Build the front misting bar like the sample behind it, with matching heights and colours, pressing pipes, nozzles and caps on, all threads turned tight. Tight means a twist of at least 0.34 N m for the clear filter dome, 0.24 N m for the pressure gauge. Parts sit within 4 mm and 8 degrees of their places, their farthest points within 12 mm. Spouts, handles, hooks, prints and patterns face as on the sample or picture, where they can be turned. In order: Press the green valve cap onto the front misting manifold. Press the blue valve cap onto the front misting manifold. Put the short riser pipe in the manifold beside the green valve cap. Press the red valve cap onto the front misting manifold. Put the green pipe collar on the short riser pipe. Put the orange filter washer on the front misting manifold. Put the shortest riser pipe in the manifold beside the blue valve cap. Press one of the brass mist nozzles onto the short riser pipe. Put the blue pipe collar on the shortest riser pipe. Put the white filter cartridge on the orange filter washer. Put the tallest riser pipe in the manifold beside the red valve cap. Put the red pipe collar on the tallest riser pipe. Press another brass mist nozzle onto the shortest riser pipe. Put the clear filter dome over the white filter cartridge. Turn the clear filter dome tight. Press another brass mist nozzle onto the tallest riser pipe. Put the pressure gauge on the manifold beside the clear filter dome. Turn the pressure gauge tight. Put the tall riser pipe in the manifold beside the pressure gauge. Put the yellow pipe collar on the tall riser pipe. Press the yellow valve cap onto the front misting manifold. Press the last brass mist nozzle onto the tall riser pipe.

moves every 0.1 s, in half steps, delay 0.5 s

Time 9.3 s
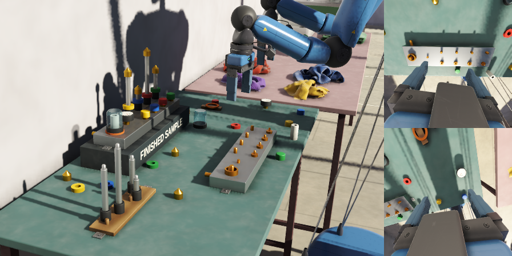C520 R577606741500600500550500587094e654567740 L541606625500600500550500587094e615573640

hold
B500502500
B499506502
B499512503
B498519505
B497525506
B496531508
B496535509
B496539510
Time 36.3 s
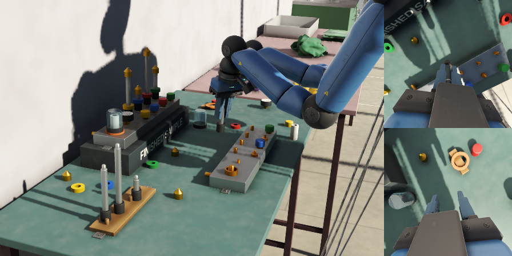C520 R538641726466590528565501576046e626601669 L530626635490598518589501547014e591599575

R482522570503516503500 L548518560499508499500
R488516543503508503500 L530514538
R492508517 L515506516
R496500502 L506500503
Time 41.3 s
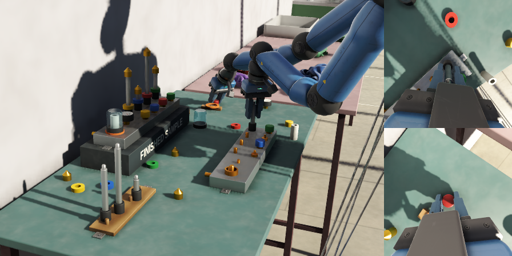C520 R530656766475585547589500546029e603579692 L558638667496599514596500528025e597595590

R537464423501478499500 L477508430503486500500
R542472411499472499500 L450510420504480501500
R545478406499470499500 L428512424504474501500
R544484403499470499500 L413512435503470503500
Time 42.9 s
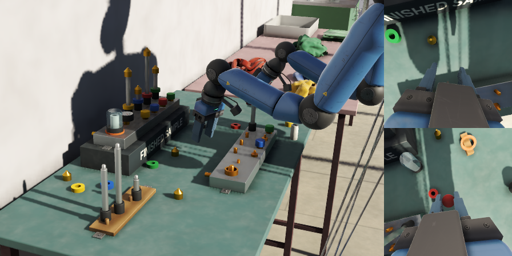C520 R560635704452585521540500592029e654607652 L511643626482597516565500576052e587599572

R504506391499466501500 L436518469
R492516393499470501500 L462512482500498500500
R481530399500478500500 L484504494
R477536415500486500500 L497500500
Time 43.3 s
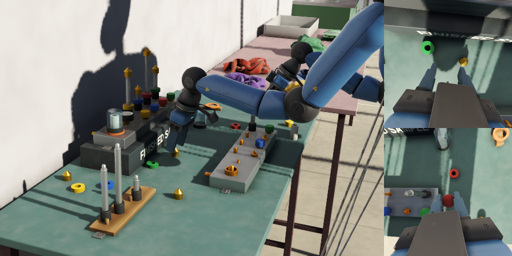C520 R568632682448585508514500599029e668606645 L490647614476596512542500591052e575594571

R480532442497492500500
R485522465
R492512485
hold
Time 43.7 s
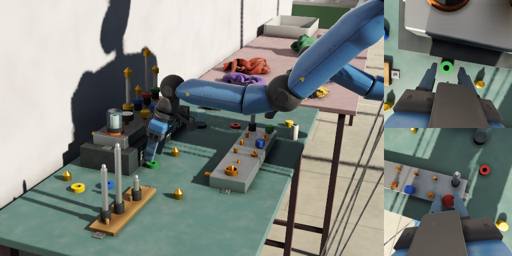C520 R569633658447585495490499599029e676605647 L475651606475596510535500594052e564587571

hold
hold
hold
hold
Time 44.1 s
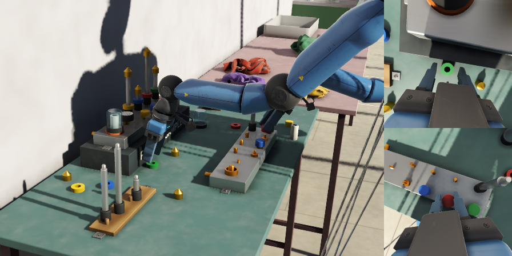C520 R565640645448585491483500599029e674605652 L475651606474596510535500594052e564586571

R499500501
hold
R500500500
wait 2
R501506499
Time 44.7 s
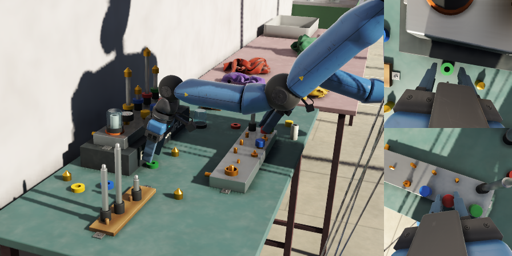C520 R565640644448585491483500599029e674605652 L475651606474596510535500594052e564586571

R503512500
R501514501
R500514500
R500516500
R500520500
R500522500
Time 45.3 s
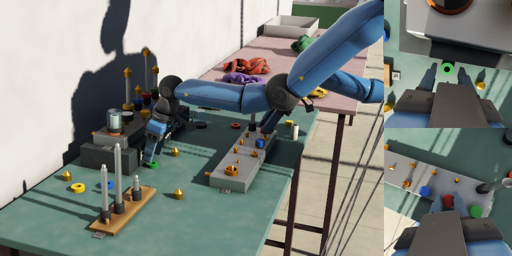C520 R564641644448585491483500599029e674605652 L475651606474596510535500594052e564586571

R500528500
R500536500
R500542500
hold
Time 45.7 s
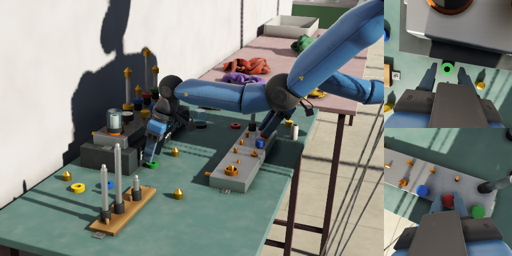C520 R565644645448585491483500599029e674605652 L475651606474596510535500594052e564586571

R500540500 L493506502
R500528500 L493516502
R500516500 L494526500
R500504500 L496528502
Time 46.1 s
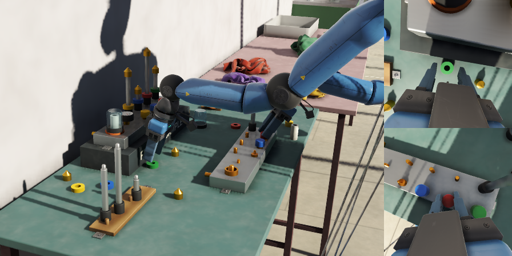C520 R565645645446584491483500599029e675605652 L476650606474596510535500594052e564586571

R500496500 L499524501
L501512501
R500494500 L503502500
hold
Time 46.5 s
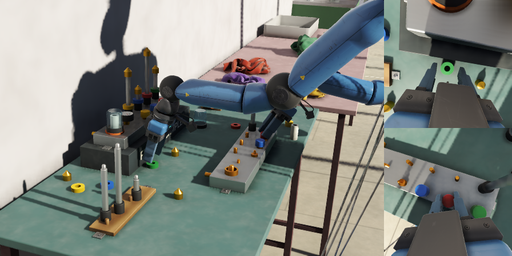C520 R565645645446583491483500599029e675605652 L475652606474596510535500594052e564586571

hold
R500496500
R500500500500500500512 L500500500500498500469
hold
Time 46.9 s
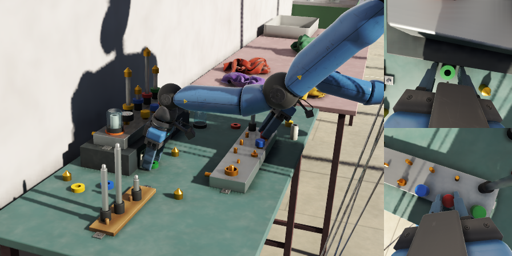C520 R565645645447585491483500599029e675605652 L474657606475596510535500594052e563586572

hold
hold
hold
hold
hold
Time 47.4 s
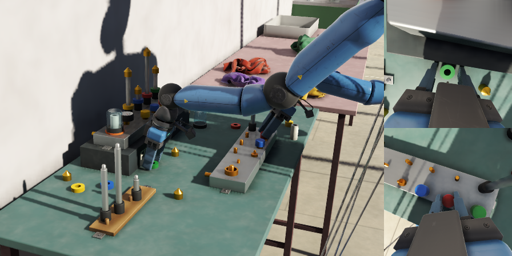C520 R565645645447584491483500599029e675605652 L475657606474596510534500594052e563585572

hold
R501498499
R504486501 L506492503499502501500
R509472505 L516482509499506501500
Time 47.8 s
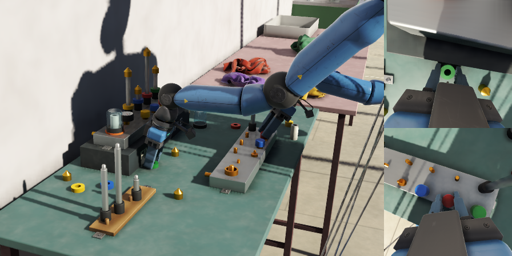C520 R565645645447585491483500599036e675605652 L475657606474596510534500594035e563585572

R522458523501502499500 L537470525500512500500
R533450544503504497500 L557460541501518501500
R526458572501508496500 L572456551500522500500
R514474596500510494500 L578454557500524500500
R497492608500512494500 L578454560500526500500
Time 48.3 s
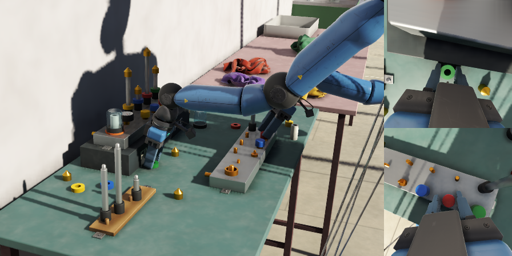C520 R565644645448585491483500599041e675605652 L475656607474596509534500594035e564586572

R483506609501512496500 L578456560501528499500
R473516608503512494500 L578458560501530499500
R469518606501514493532 L580460558500532500500
R464518605501516493500 L583460561499532499500
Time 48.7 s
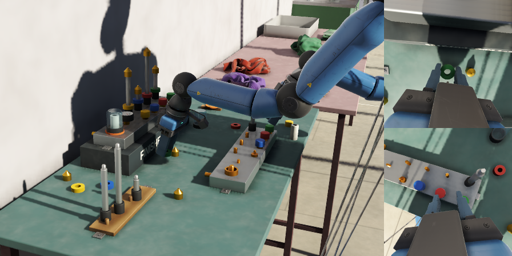C520 R570634654449586493486500599041e677604648 L487648614475596513546500589035e573592572

R457516601501516493500 L581460562500532497500
R451516599500518492500 L580460564500532497500
R447514598501518490500 L580460564499532499500
R443514594501520490500 L577460564499532499500
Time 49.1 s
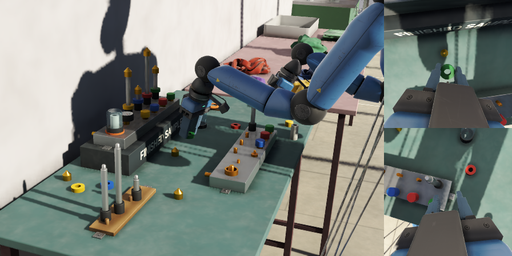C520 R568635678452588497495500600041e665606646 L504638627478596518563500577035e583597573

R440512591500522492500 L576460565501530499500
R441510589500526492500 L577460567501528499500
R441510589499526489500 L578464565500524500500
R439512588498526490500 L580480564500520500500
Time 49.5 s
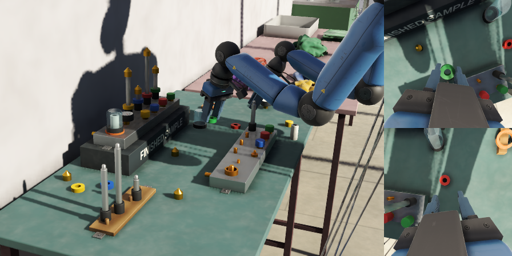C520 R559639700457590502507501600053e648607656 L522629640483596522580500560035e588598576

R439514588497526492500 L578496560501516499500
R442518582498520493500 L559504542501510499500
R446522575500514494500 L538508526500506500500
R456520558500508497500 L521508513
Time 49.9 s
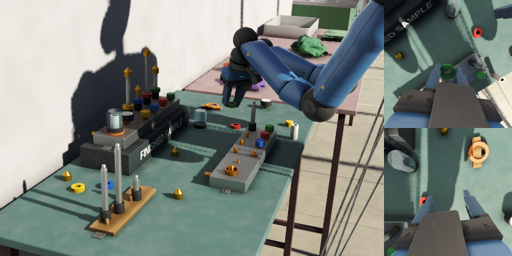C520 R547642721465593508523501597073e631602669 L539620655489596525592500540035e592597583

R467516540501504499500 L507504504
R480510522
hold
hold
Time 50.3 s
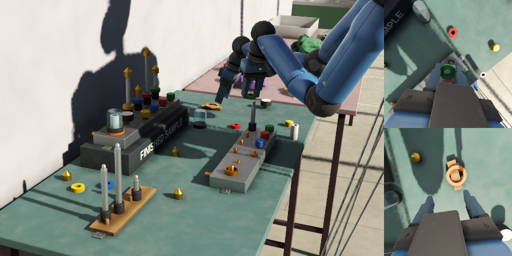C520 R532646742474596511541501591073e609585688 L556618667492596527596500528035e597596588

hold
hold
hold
L500510500
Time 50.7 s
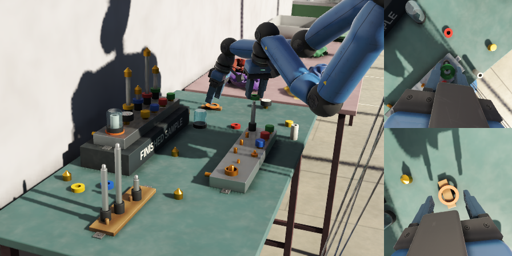C520 R527649750476596512544500590073e602577694 L558619669492596526596500527035e597596589

L500518500
L500520500
L500518500
L501518499
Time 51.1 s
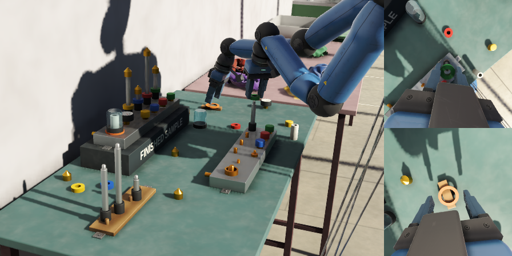C520 R527649750475596512544500590073e602577694 L558619668492596526596500528035e597596589

L501516499
hold
L500502500
hold
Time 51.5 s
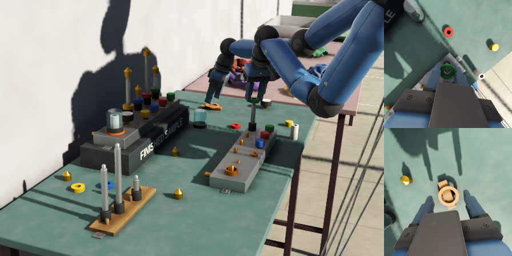C520 R526649750475596512544500590073e602577694 L558623668492596526596500528035e598596588

hold
R500514500 L500516500
R499528499 L500534500
R499532499 L500552500
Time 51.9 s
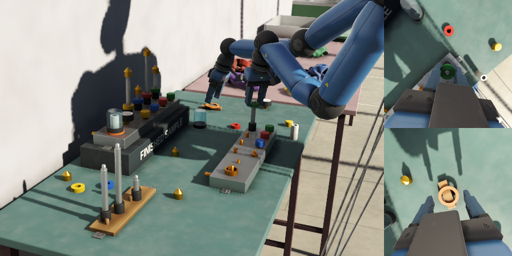C520 R526649750475596512544500590073e602577694 L558626668492596526596500528035e598597587

R500528500 L500562500
R500514500 L501552499
L501534499
L500516500
hold
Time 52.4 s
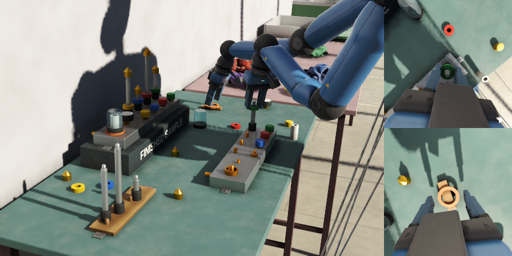C520 R526652750475596512544500590073e601575694 L558630668492596526596500528035e599598586

hold
R500500500500500500475 L500500500500500500512
hold
hold
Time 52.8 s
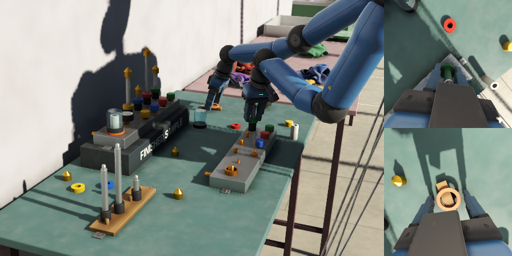C520 R526656750475596512544500590073e600573695 L558641668492596526596500528035e600599584

hold
hold
L501498499
R501498499 L501496499
R503486494500498500500 L501490496
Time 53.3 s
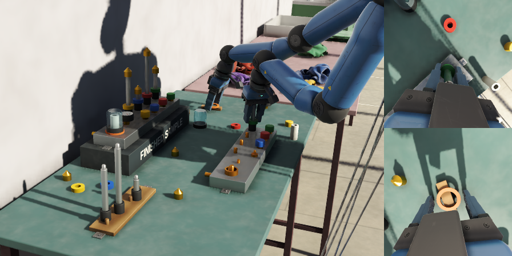C520 R526656750475596512544500590073e600573695 L558641668492596527596500527035e600599583

R503474481500492500500 L502482489
R505464456500484500500 L507478466500498500500
R509458430500478500500 L511480440499496499500
R511458410500474500500 L503484419499492499500
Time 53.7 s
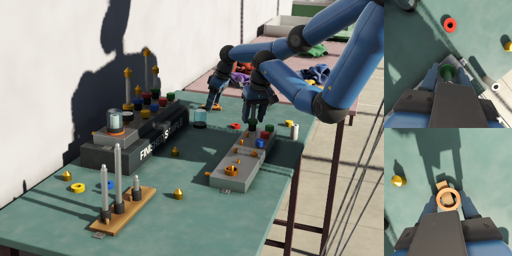C520 R526656750475596512544500590055e600573695 L558641668492596527596500527047e600599583

R509460398500470500500 L488486406499490499500
R507468393499470499500 L471488401497486500500
R507474393499470499500 L455492406496482499500
R506478392499468499500 L443498411494478497500
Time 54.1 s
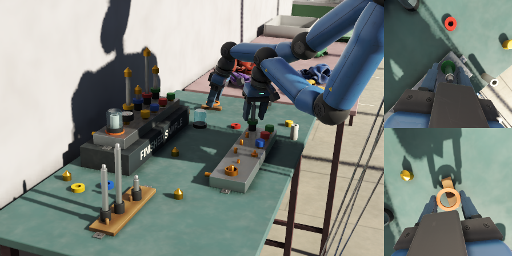C520 R527651745475596511538500593055e604581691 L559638665492596526596500528047e601600581

R506482392499468499500 L436500416496476499500
R506484392499470499500 L431500419496476499500
R506486389500470500500 L429500420496474499485
R506490389500468500500 L426500420496472499500
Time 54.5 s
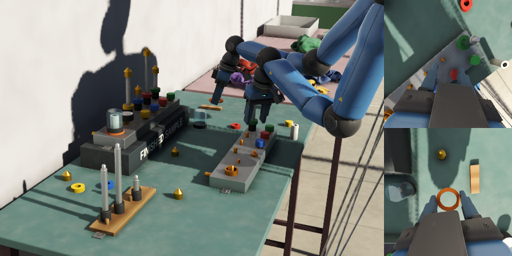C520 R529642724473596505518499598055e612592678 L556635645490596525593500536047e605604569

R506492389499468499500 L426498420499470499500
R504496391499468499500 L428496422499468499500
R504498391499468499500 L429496423497468500500
R504498391500468500500 L428494422497466500500
